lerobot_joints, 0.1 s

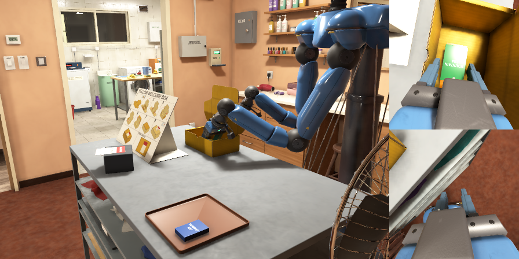R joints 1 -6 134 1 -104 -2, 444 -219 860, 41 0 -91, 1 -100 0, 34. L joints -10 18 104 24 -95 -38, 583 38 878, 33 -47 -82, -83 -56 0, 67. Torso joints 596. Base. Camera 589 1420 1316, 4 -96 -26, -100 -4 -3
{"right_j1.pos": 1.0, "right_j2.pos": -5.6, "right_j3.pos": 134.1, "right_j4.pos": 0.6, "right_j5.pos": -104.5, "right_j6.pos": -1.5, "right_grip.pos": 36, "left_j1.pos": -9.6, "left_j2.pos": 17.9, "left_j3.pos": 103.7, "left_j4.pos": 24.3, "left_j5.pos": -95.2, "left_j6.pos": -38.2, "left_grip.pos": 71, "t1.pos": 596.4, "forward.pos": 0.0, "left.pos": 0.0, "turn_left.pos": 0.0}

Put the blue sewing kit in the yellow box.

{"right_j1.pos": 1.0, "right_j2.pos": -5.6, "right_j3.pos": 134.1, "right_j4.pos": 0.6, "right_j5.pos": -104.5, "right_j6.pos": -1.5, "right_grip.pos": 36, "left_j1.pos": -9.6, "left_j2.pos": 18.2, "left_j3.pos": 104.6, "left_j4.pos": 24.4, "left_j5.pos": -96.2, "left_j6.pos": -37.7, "left_grip.pos": 71, "t1.pos": 596.5, "forward.pos": 0.0, "left.pos": 0.1, "turn_left.pos": 0.0}
